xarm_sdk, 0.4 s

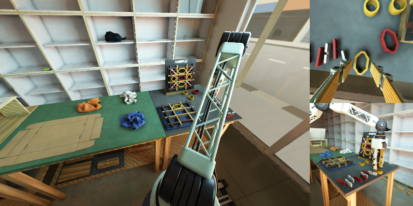R 224 -989 64, 0 0 -100, 83 -56 0, 69. Base. Camera 37 145 651, 52 -60 -61, -75 -66 0
arm.set_servo_cartesian([223.5, -989.0, 63.9, -179.9, -0.1, 55.8])
arm.set_gripper_position(333)
base.move(0.0, 0.0, 0.0)

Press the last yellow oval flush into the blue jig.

arm.set_servo_cartesian([224.0, -987.7, 48.0, -180.0, 0.0, 55.8])
base.move(0.2, -0.1, 0.0)
